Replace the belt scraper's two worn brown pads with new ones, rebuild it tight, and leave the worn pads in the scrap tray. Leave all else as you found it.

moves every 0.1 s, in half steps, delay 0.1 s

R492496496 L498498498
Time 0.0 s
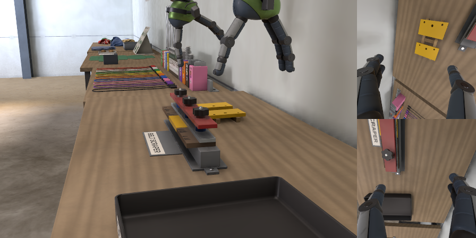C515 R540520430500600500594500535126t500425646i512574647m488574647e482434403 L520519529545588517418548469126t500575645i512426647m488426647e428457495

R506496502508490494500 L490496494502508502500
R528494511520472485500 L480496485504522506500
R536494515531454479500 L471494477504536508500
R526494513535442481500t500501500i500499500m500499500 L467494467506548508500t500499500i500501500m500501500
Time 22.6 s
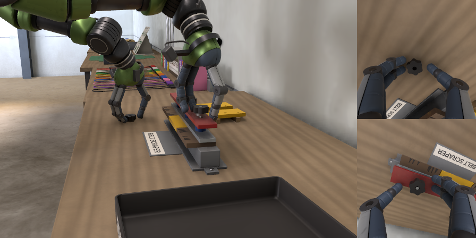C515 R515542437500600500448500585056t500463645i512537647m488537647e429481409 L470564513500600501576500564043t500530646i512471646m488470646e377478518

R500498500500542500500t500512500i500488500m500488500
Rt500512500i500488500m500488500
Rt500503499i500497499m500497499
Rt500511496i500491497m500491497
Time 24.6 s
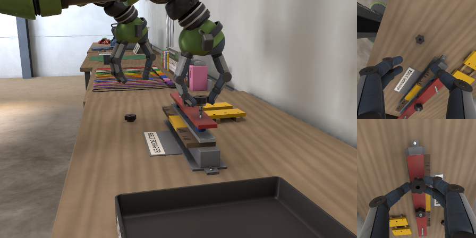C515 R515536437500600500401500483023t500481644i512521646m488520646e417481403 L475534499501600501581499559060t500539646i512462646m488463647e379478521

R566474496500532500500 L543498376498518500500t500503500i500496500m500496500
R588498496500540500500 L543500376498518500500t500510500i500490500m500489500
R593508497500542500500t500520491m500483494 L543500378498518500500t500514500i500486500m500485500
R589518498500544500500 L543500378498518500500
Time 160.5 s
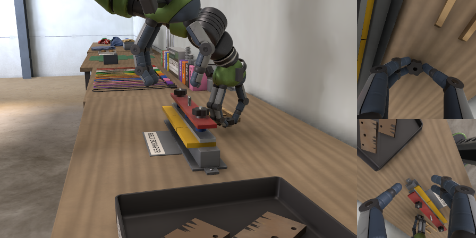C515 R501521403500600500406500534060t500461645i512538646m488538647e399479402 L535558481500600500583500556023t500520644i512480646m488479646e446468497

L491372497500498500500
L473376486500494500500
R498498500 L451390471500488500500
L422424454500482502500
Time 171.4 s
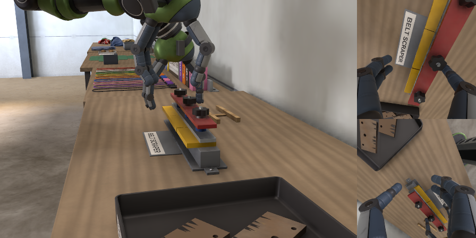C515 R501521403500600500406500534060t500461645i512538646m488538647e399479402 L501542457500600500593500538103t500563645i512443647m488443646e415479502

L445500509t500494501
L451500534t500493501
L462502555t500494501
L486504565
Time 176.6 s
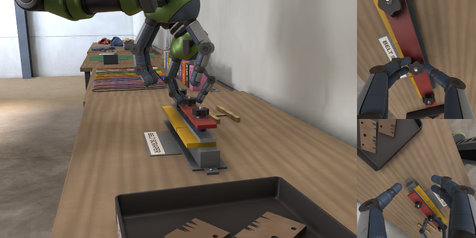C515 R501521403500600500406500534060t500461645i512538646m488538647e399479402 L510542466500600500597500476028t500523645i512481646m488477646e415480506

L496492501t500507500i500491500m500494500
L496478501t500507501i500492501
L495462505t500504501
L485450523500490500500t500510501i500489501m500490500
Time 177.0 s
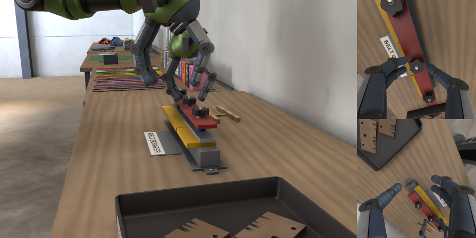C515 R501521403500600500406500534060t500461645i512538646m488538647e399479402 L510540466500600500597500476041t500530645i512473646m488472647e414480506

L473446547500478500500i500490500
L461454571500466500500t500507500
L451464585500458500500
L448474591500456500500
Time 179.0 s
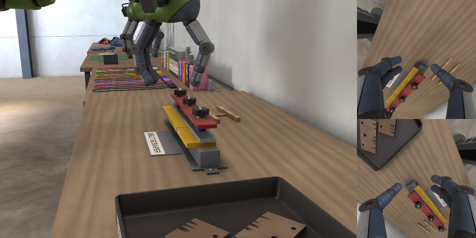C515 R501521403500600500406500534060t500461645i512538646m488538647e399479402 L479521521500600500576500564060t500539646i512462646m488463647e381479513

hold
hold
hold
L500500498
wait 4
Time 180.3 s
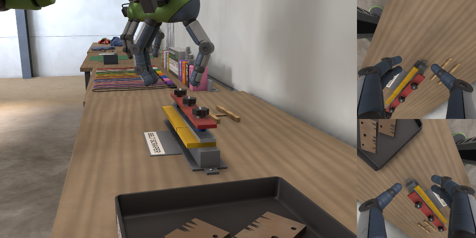C515 R501521403500600500406500534060t500461645i512538646m488538647e399479402 L480521521500600500576500565060t500539646i512462646m488463647e381479514

done
